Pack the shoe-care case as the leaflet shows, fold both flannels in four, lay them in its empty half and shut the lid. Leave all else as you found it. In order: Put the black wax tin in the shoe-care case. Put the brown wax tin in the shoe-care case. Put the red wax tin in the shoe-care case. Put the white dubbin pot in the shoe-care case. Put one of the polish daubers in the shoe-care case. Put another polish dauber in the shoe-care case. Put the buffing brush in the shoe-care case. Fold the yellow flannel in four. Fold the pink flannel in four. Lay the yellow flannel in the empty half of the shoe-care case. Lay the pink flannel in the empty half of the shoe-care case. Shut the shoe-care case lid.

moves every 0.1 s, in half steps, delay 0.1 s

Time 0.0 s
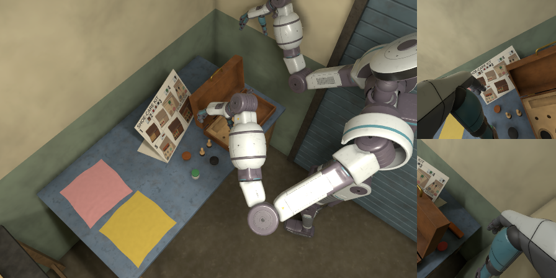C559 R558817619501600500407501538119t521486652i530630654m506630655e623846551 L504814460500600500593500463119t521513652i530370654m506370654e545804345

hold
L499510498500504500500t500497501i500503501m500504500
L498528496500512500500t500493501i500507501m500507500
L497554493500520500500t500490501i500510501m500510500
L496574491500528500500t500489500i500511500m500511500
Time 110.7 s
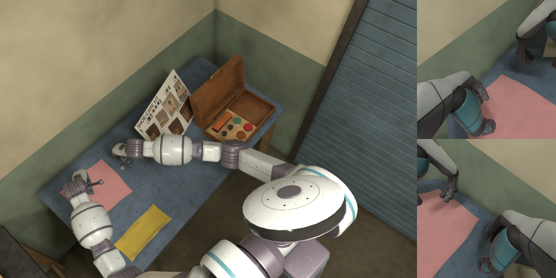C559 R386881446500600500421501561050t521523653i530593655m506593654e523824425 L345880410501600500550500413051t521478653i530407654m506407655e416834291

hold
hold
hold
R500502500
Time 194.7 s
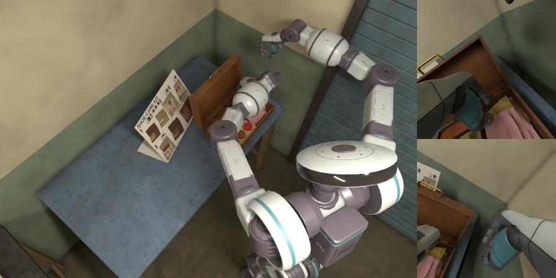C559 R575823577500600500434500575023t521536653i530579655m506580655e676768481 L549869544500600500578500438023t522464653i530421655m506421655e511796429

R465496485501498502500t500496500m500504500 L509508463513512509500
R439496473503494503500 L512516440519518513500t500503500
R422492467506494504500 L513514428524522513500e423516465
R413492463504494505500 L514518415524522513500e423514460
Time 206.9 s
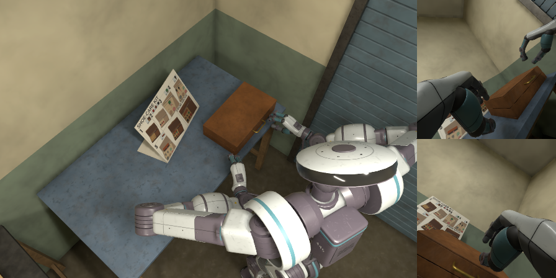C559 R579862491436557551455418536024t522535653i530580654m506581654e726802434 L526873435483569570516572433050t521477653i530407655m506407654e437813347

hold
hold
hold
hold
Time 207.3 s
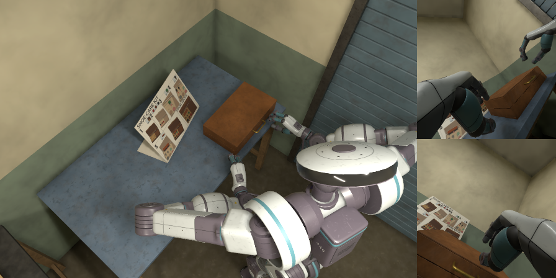C559 R579862491436557551455418536024t522535653i530580654m506581654e726802434 L526873435483569570516572433050t521477653i530407655m506407654e437813347

done
